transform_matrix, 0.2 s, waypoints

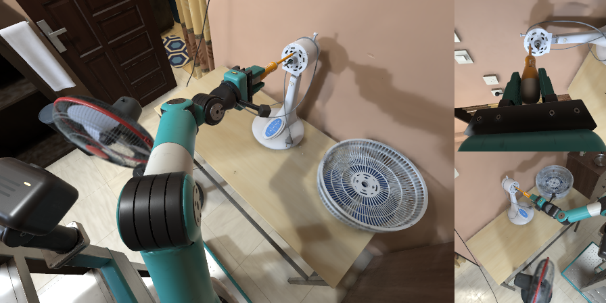R 729 236 1174, 99 7 -14, -13 -19 -97, 31. Camera 359 -86 1589, 31 41 -86, 74 -67 -6
matrix: 0.095 -0.128 0.987 0.729 -0.979 -0.190 0.070 0.236 0.178 -0.973 -0.143 1.174; gripper: 0.031

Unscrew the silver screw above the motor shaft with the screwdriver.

matrix: 0.144 -0.069 0.987 0.729 -0.760 -0.647 0.066 0.236 0.634 -0.760 -0.145 1.174; gripper: 0.021
